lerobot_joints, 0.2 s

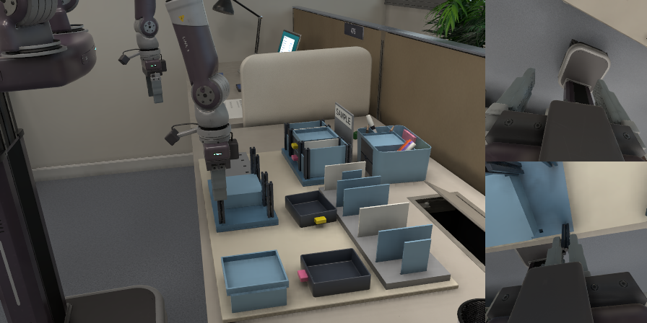R joints 26 57 27 83 -1 12 -23, 407 -357 101, 0 0 -100, -5 -100 0, 13. L joints 19 28 43 114 -1 -5 -9, 287 270 176, 0 0 -100, 17 -99 0, 94. Torso joints 841. Base. Camera 314 -1225 534, 15 91 -39, 98 -19 -5
{"right_j1.pos": 25.9, "right_j2.pos": 57.3, "right_j3.pos": 27.5, "right_j4.pos": 82.7, "right_j5.pos": -0.6, "right_j6.pos": 12.5, "right_j7.pos": -22.6, "right_grip.pos": 14, "left_j1.pos": 19.2, "left_j2.pos": 28.0, "left_j3.pos": 43.4, "left_j4.pos": 114.4, "left_j5.pos": -0.5, "left_j6.pos": -5.5, "left_j7.pos": -8.8, "left_grip.pos": 100, "t1.pos": 840.9, "forward.pos": 0.0, "left.pos": 0.0, "turn_left.pos": 0.0}

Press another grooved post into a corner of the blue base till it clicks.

{"right_j1.pos": 25.9, "right_j2.pos": 59.4, "right_j3.pos": 27.5, "right_j4.pos": 81.1, "right_j5.pos": -0.1, "right_j6.pos": 12.0, "right_j7.pos": -23.1, "right_grip.pos": 0, "left_j1.pos": 18.9, "left_j2.pos": 27.7, "left_j3.pos": 43.2, "left_j4.pos": 114.5, "left_j5.pos": 0.3, "left_j6.pos": -5.0, "left_j7.pos": -9.3, "left_grip.pos": 100, "t1.pos": 839.2, "forward.pos": 0.1, "left.pos": 0.0, "turn_left.pos": 0.0}
